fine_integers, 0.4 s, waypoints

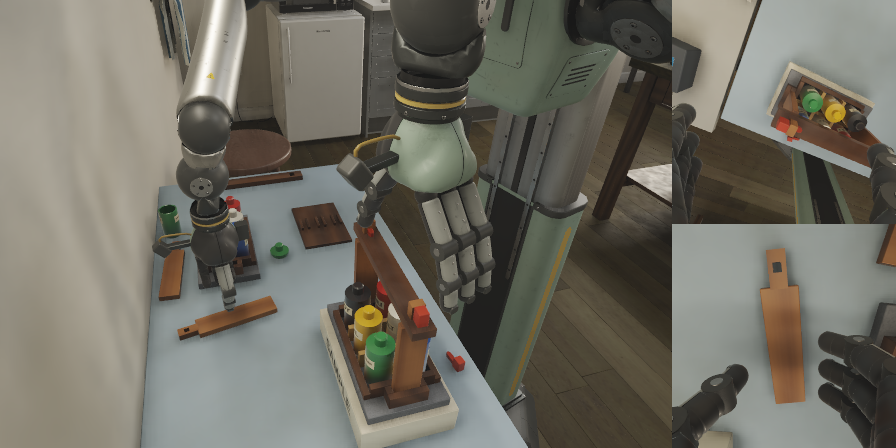R 572 -85 83, 0 -1 -100, -9 -100 1, 54, tips 0 -37 145, 23 35 147, 0 35 146, -23 34 146. L 455 265 364, 0 0 -100, 9 -100 0, 126, tips 0 76 145, 23 -74 147, 0 -74 147, -23 -74 147. Base. Camera 717 552 657, -42 -71 -57, -86 51 0
57192,-8499,8344,31235,-1484,-44,5440,0,-3743,14477,2303,3460,14650,0,3466,14642,-2303,3438,14647,45477,26514,36387,-31358,-1357,-71,12610,0,7573,14487,2303,-7407,14654,0,-7407,14654,-2303,-7407,14654,0,0,0

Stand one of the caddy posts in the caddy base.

57189,-8432,7271,31270,-1192,-88,5399,0,-3625,14469,2303,3437,14650,0,3529,14646,-2303,3455,14645,45490,26516,36428,-31344,-1357,-76,12610,0,7576,14485,2303,-7409,14653,0,-7409,14653,-2303,-7409,14653,-2,-17,-2
